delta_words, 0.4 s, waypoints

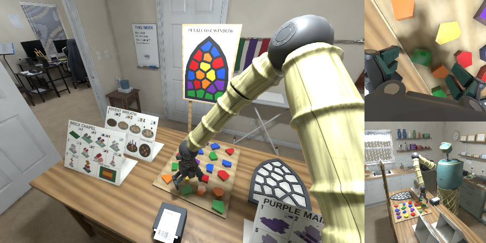R 28 686 471, 0 100 0, 93 0 38, 112. Base. Head 0 33. Camera 1626, 0 55 83, 100 0 0

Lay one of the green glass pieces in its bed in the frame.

R left 11 away 5 cw 1 close 40 B500500500 E501500
